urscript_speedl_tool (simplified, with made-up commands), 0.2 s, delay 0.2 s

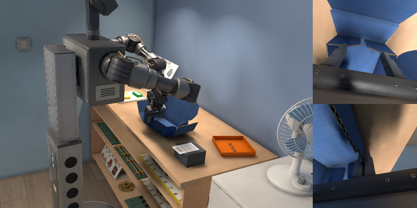R 8 785 1725, -24 91 35, -83 0 -56, 2. L 39 744 1827, 2 100 1, 84 -3 54, 80. Base. Camera 1629, 2 36 93, 100 -6 0

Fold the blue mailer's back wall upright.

right: speedl(in_tool([0.000, 0.000, 0.000, 0.00, 0.00, 0.00]), a=5)
right: rq_move(255)
left: speedl(in_tool([0.000, 0.000, 0.000, 0.00, 0.00, 0.00]), a=5)
left: rq_move(120)
set_base([0.000, 0.000, 0.00])
